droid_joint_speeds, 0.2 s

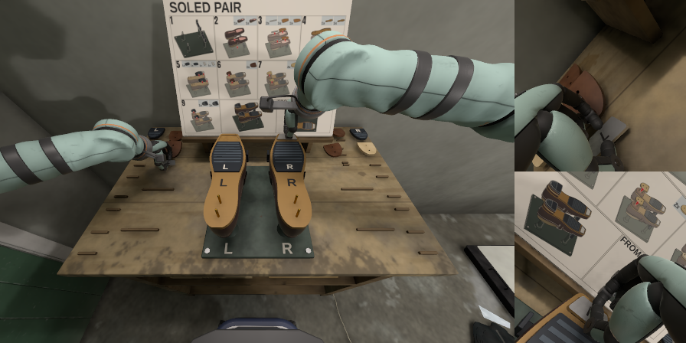R joints 111 56 -70 109 99 -101 114, 578 -71 157, 1 8 -100, 100 -5 1, 0, tips 14 33 90, 16 42 92, 5 36 60. L joints 82 79 -70 105 76 -65 76, 619 293 5, 0 0 -100, -100 -1 0, 9, tips 15 -24 90, 15 -53 92, 5 -37 54. Torso joints 122. Base. Head 0 33. Camera 237 1 419, 64 0 -77, 0 -100 0

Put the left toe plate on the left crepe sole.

[0.03, -0.05, -0.08, 0.04, -0.12, -0.11, -0.07, 1.00, 0.000, 0.000, 0.000, 0.000, 0.000, 0.000, 0.000, 0.000, -0.008, 0.00, 0.00, 0.00, 0.00, 0.00, 0.00, 0.00, 1.00, 0.000, 0.000, 0.000, 0.000, 0.000, 0.000, 0.000, 0.000, 0.000, 0.000, 0.000, 0.000, 0.00, 0.00, 0.00]
